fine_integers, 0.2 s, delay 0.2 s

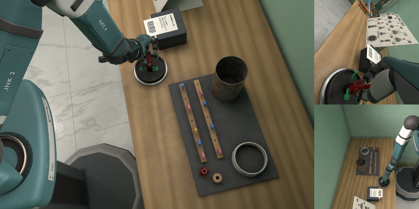R 436 327 83, 22 -15 -96, 48 87 -2, 22, tips 14 27 125, 22 53 125, 4 74 125. Base. Camera 418 -187 945, 1 36 -93, 97 -22 -8
43607,32699,8324,7183,27950,-1320,2175,1419,2685,12498,2154,5343,12494,417,7379,12481,0,0,0

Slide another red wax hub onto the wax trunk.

43557,32650,8191,7172,27962,-1349,2934,1369,2185,12498,2035,5828,12542,414,7410,12495,-5,1,5
